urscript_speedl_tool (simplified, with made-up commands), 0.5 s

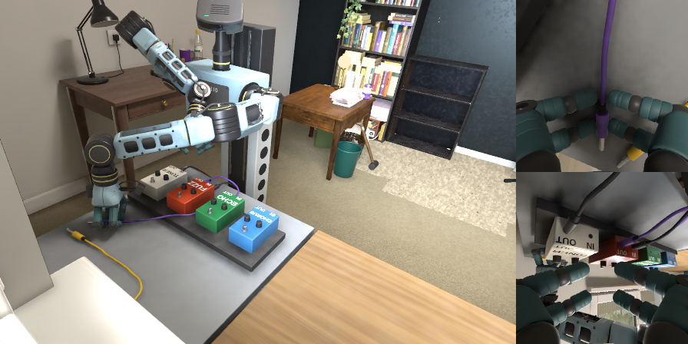R -177 474 902, -1 60 -80, 100 0 -1, 23, tips 19 -20 109, 19 20 109, -19 20 109, -19 -19 109. L -350 591 685, 1 100 -10, 12 -10 -99, 10, tips 19 13 109, 19 -13 108, -19 -13 108, -19 14 109. Base. Camera 1324, 3 50 86, 100 -6 0

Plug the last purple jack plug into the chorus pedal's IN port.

right: speedl(in_tool([0.000, 0.000, -0.001, 0.00, 0.00, 0.00]), a=5)
right: rq_move(202)
right: set_thumb([0.000, 0.000, 0.000])
right: set_index([0.000, 0.000, 0.000])
right: set_middle([0.000, 0.000, 0.000])
right: set_ring([0.000, 0.000, 0.000])
left: speedl(in_tool([-0.002, 0.002, 0.005, 0.00, 0.00, 0.00]), a=5)
left: rq_move(255)
left: set_thumb([0.000, -0.016, 0.000])
left: set_index([0.000, 0.015, 0.000])
left: set_middle([0.000, -0.003, 0.001])
left: set_ring([0.000, 0.004, 0.000])
set_base([0.000, 0.000, 0.000])
